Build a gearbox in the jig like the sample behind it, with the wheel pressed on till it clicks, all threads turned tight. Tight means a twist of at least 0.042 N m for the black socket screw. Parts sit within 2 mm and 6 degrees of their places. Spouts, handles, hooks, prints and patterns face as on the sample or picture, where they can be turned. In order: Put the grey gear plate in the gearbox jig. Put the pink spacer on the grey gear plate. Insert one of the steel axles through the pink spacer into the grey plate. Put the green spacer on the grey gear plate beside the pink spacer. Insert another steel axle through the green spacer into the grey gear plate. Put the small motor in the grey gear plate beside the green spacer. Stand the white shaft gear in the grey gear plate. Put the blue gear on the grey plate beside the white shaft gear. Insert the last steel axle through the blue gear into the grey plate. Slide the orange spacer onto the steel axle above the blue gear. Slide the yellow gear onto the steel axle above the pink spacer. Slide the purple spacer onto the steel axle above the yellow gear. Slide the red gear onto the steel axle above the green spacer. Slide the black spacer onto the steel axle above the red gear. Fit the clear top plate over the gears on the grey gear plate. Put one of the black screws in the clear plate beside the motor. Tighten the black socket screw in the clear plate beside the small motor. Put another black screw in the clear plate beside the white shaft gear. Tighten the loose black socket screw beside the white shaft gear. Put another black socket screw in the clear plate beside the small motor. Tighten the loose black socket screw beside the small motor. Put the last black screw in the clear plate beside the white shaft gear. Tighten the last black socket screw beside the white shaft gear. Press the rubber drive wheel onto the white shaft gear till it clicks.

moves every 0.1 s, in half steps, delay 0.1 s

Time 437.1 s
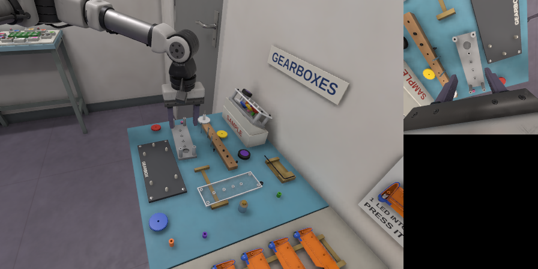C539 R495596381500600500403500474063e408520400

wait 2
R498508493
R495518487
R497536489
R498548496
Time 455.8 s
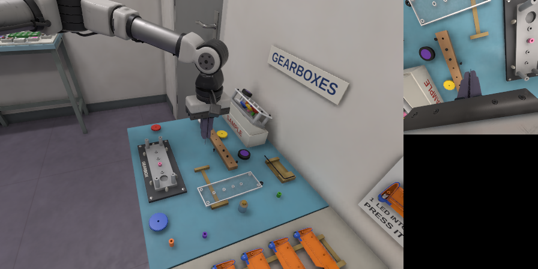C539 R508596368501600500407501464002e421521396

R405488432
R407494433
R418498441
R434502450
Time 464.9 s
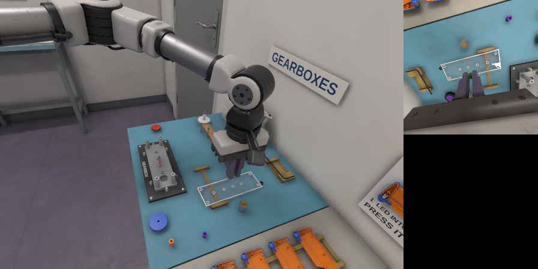C539 R523597336501600500407501464009e444524384

R392486517
R390488519
R392490517
R397502517
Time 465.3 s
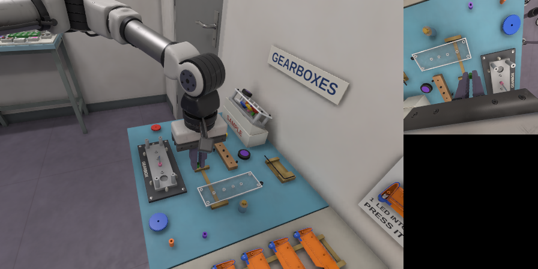C539 R501595340501600500407501464009e427520394

R410514515
R435532511
R459542506
R482540502
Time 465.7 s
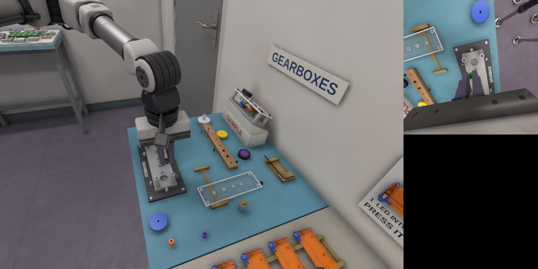C539 R485599343500600500407500464009e416521398

R493526502
R500512500
hold
hold
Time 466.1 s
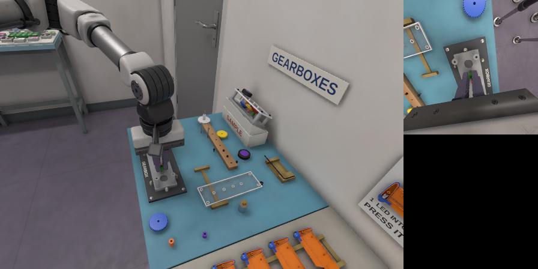C539 R484604343500600500407500464009e415523398

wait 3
R500502500
R500506500
R500510500
R500510500
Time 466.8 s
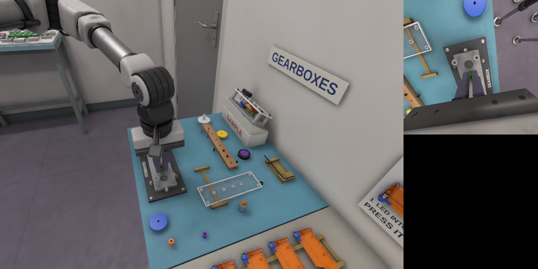C539 R484605343500600500407500464009e416523398

R500508500
hold
hold
R500502500500500500509
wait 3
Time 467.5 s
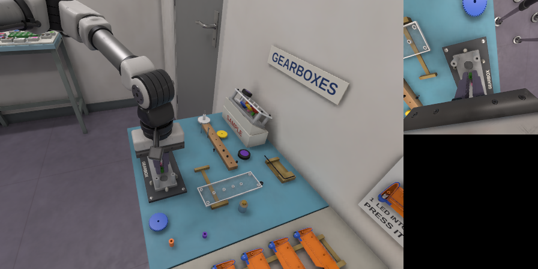C539 R484606343500600500407500464009e416524398

hold
hold
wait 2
R500484500
R501468501
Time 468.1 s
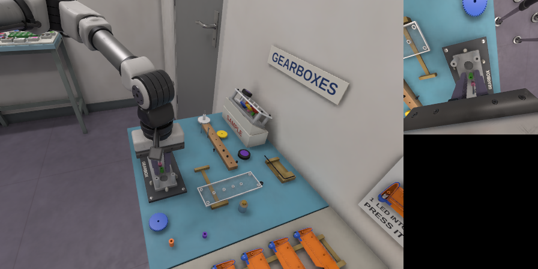C539 R484606343500600500407500464018e416523398

R503450503
R506444508
R520450529
R539464552e493488502
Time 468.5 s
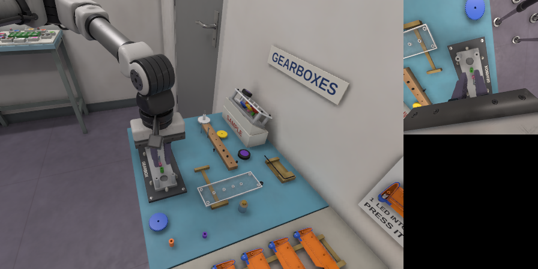C539 R485596344500600500407500464018e414518398

R555480576e500502500
R564494587
R569504593
R569508593
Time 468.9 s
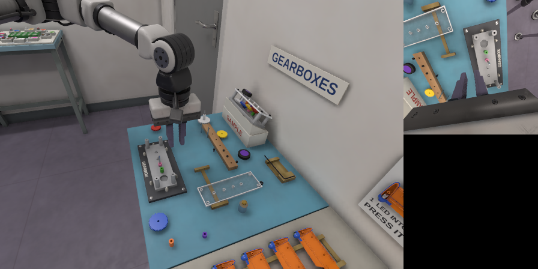C539 R496592359500600499407500464018e416519398

R569510593
R566512588
R557514577
R546514562
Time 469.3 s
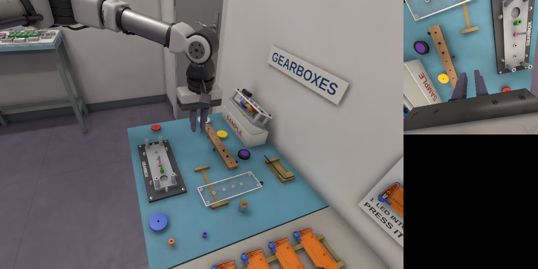C539 R509594378500600499407500464018e423521396

R530514541
R517514523
R507510510
hold
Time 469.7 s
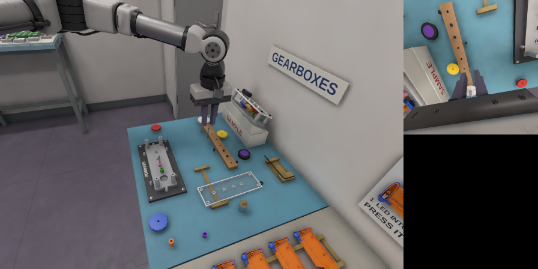C539 R515596386500600500407500464018e426523395

hold
hold
hold
R500508500
R500518500
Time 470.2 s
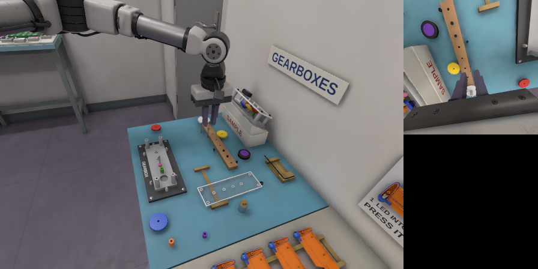C539 R515597386500600500407500464018e426524395

R500526500
R501528501
R500522500
R500516500
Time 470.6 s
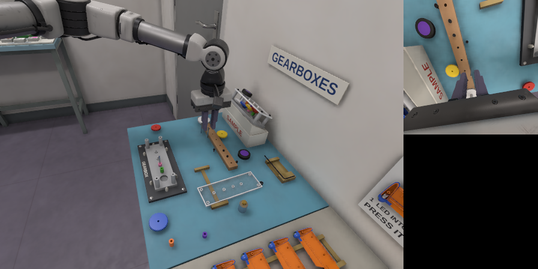C539 R515602386500600500407500464018e426526394

hold
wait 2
R500500500500500500482
hold
hold
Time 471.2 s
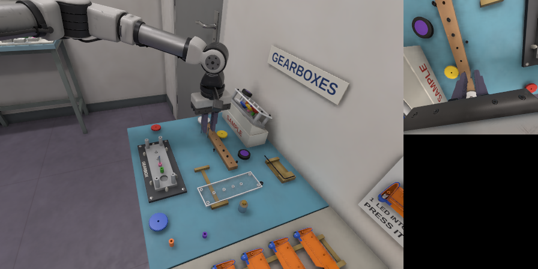C539 R515603386500600500407500464017e427527394

hold
hold
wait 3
R497488494
R491474486
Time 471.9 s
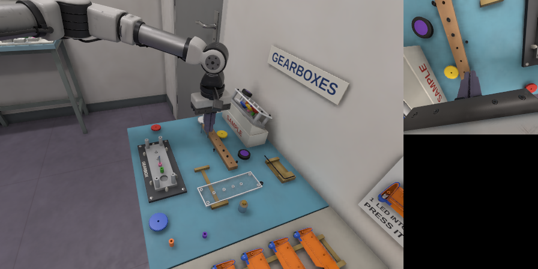C539 R515603386500600500407500464002e426526394

R475462466
R457462444
R443468423
R436478413
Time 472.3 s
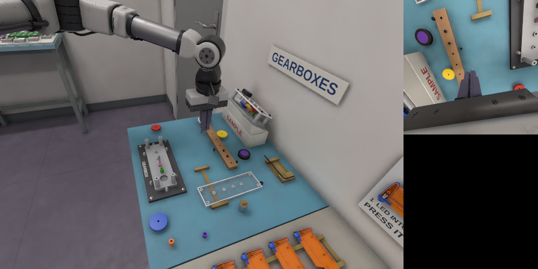C539 R509596377501600500407501464002e421521397

R434486409
R433488408
R433490411e478496507
R436492413e486496503
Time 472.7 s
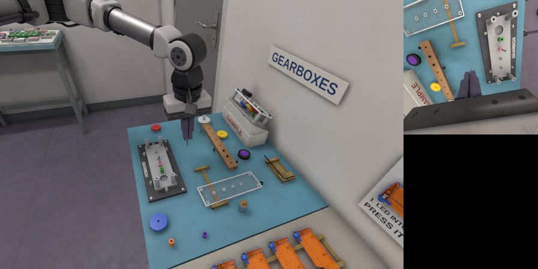C539 R496593359500600500407501464002e415518398

R446498426
R455502440
R472506460
R483508477
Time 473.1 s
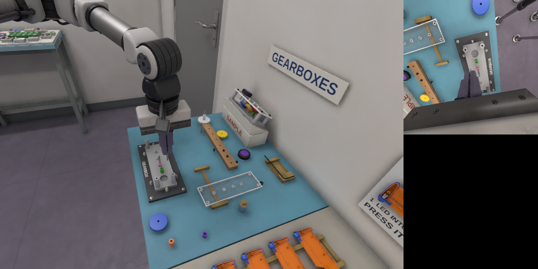C539 R485593345500600500407500464002e414517398

R493506490
R497504497
hold
hold
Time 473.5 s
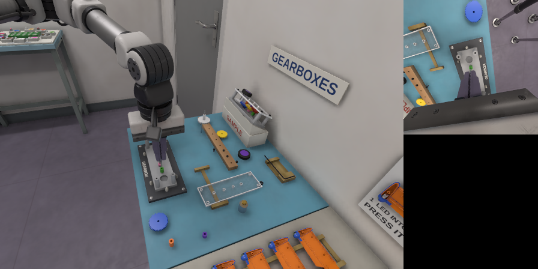C539 R484594343500600500407500464002e414518398

hold
R500500500
hold
R500504500
R500508500
R500512500
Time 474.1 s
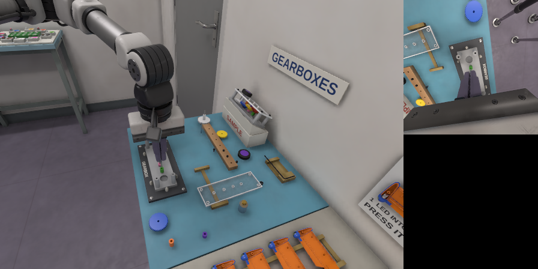C539 R484595343500600500407500464002e414518398

R500512500
R500510500
R500508500
R500510500
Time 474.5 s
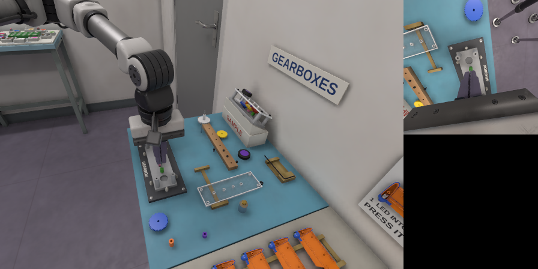C539 R484597343500600500407500464002e415519398

R500512500
R500512500
R500512500
R500512500
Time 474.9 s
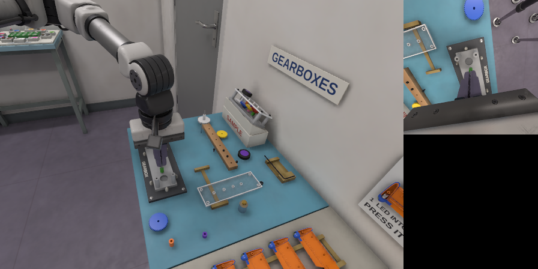C539 R484599343500600500407500464002e415520398

R500514500
R500518500
R500518500
R500514500
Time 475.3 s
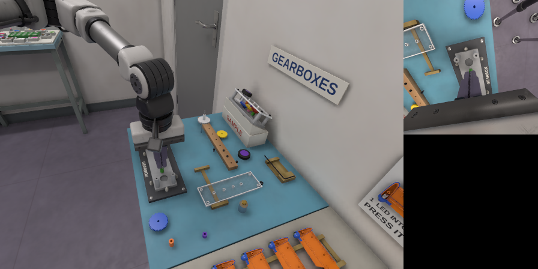C539 R484601343500600500407500464002e415521398

hold
hold
R500506500
R500502500500500500511
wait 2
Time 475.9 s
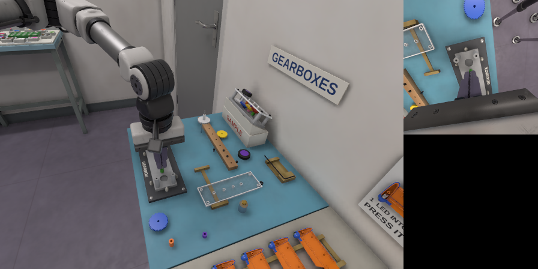C539 R484601343500600500407500464011e415521398

R500500500
hold
hold
hold
R500486500
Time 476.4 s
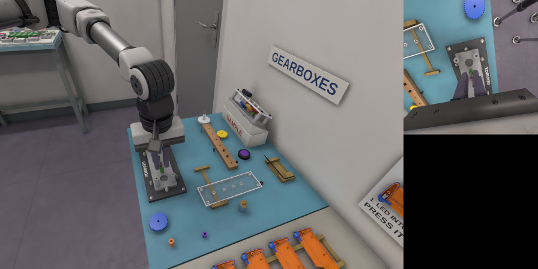C539 R484601343500600500407500464013e415521398

R501470499
R507456495
R519454491500500500519
R546464480
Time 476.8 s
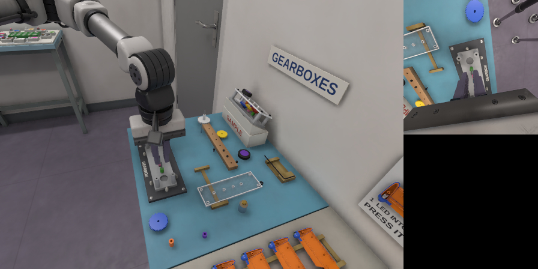C539 R485593342500600500407500464013e416517398

R574480467
R595498457
R603510451
R606518450
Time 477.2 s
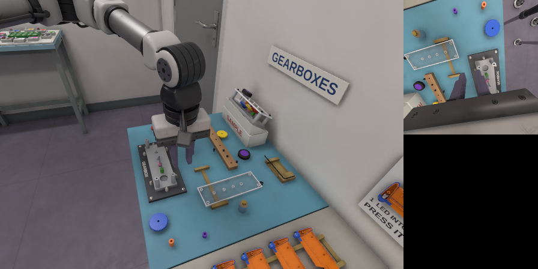C539 R503591334500600500407500464032e434518391

R604520452
R603520453
R599520455
R588520461
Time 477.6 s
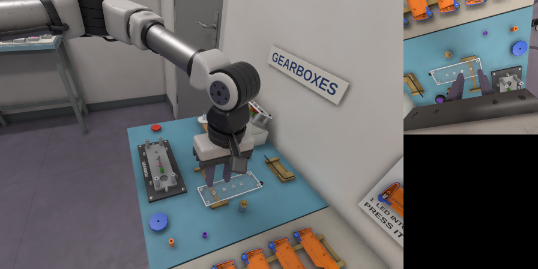C539 R524595324500600500407499464032e452522378

R570522469
R546520480
R525518491
R511510497
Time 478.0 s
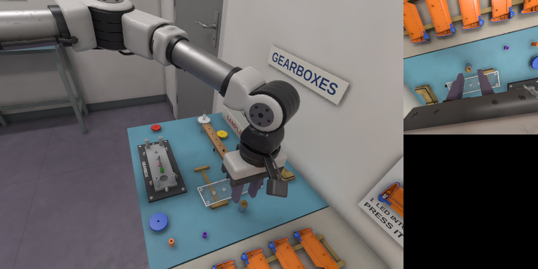C539 R534599320500600500407500464032e460525370

hold
hold
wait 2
R501510501
R501522501
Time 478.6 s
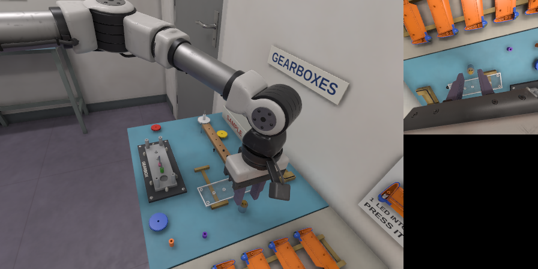C539 R535599320500600500407500464032e460526369

R500534500
R499536499
R500530500
R500520500
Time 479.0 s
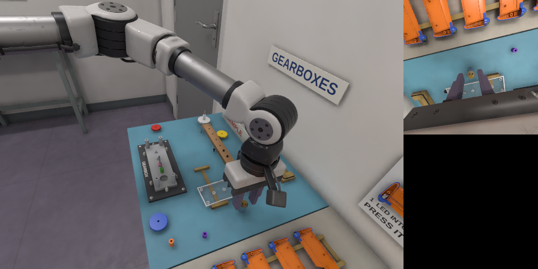C539 R535606320500600500407500464032e461529369

hold
R500502500
hold
R500500500500500500478
R500500500
hold
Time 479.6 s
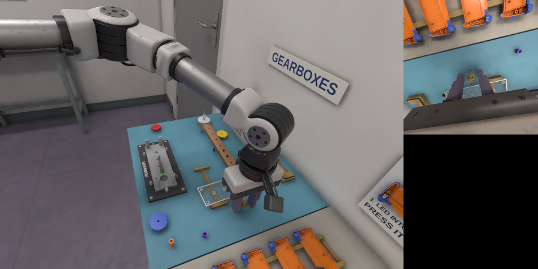C539 R535608320500600500407500464032e461530369

hold
hold
hold
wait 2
R496486502
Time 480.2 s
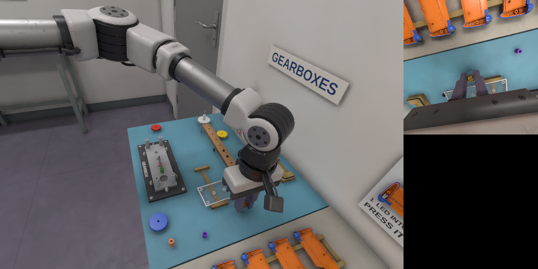C539 R535608320500600500407500464018e461530369

R486470506
R458454516e468480538
R430450525
R411452535
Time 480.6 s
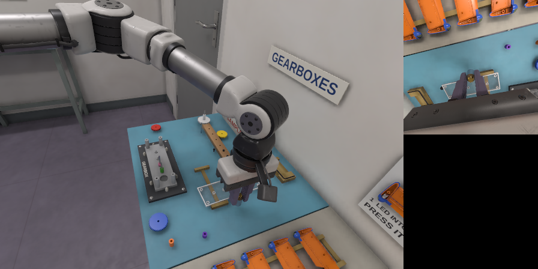C539 R527600322501600500407501464018e455526376

R400460538
R395466540
R393468540
R393474540
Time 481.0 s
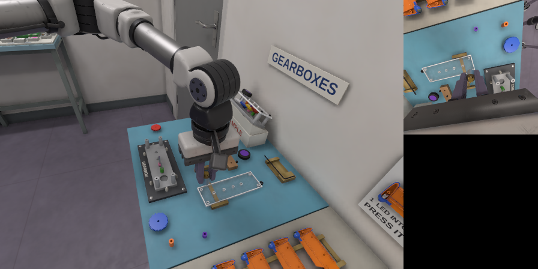C539 R506593330501600500407501464018e438520388

R397484538
R412502533
R432522527
R458544516
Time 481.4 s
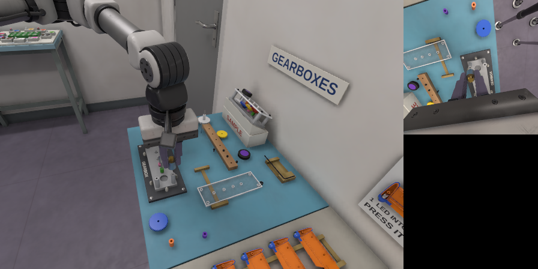C539 R488592337500600500407500464018e421517396

R480554506
R493548502
R499532501
R500516500
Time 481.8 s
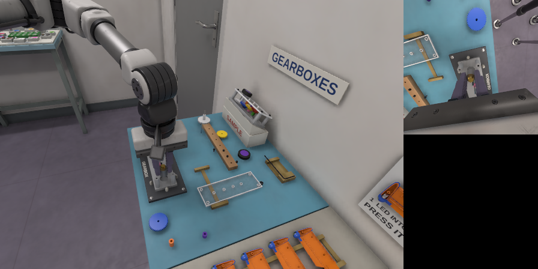C539 R486602338500600500407500464018e420522397

hold
R500500500
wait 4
R500502500
R500504500
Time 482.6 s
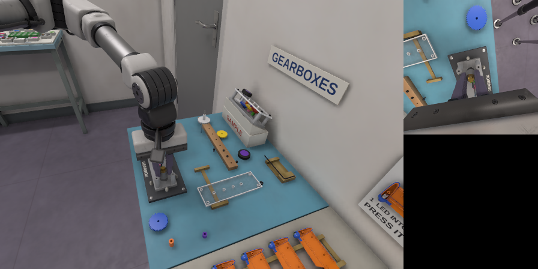C539 R486602338500600500407500464018e420522397

R500508500
R500512500
R500512500
R500512500
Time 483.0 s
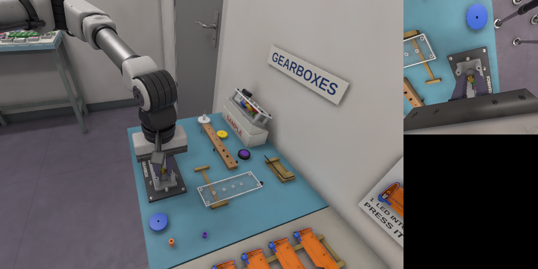C539 R486604338500600500407500464018e420523397

R500512500
R500514500
R500510500
hold
